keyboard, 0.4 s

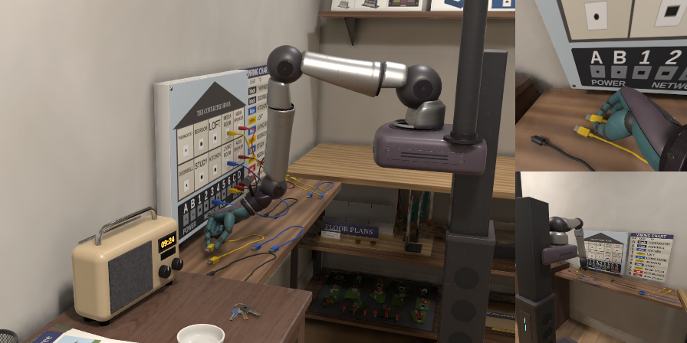R -117 585 1548, -30 77 -56, -88 0 47, 2, tips 15 35 124, 16 60 125, 6 45 63, -10 42 57, -22 42 51. Base. Camera 624, 0 24 97, 100 -1 0

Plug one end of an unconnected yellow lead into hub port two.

> d19 r47 s2 i2 e12 l2 x2 thumb 1 5 -2 index 1 -5 -2 ring 0 1 -1
